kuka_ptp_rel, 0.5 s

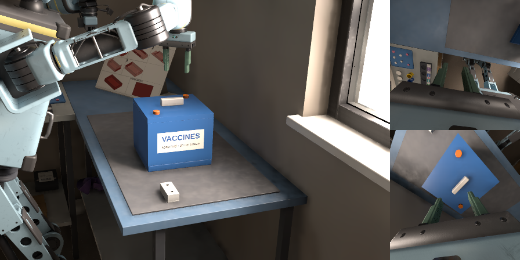R joints 130 21 -97 84 -70 94 9, 508 -89 328, 0 0 -100, -80 61 0, 60. L joints 126 84 -80 133 111 -109 51, 296 370 319, 1 1 -100, -3 -100 -1, 34. Torso joints 471. Base. Camera 14 -1578 715, 33 87 -36, 94 -34 3

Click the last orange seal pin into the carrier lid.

END
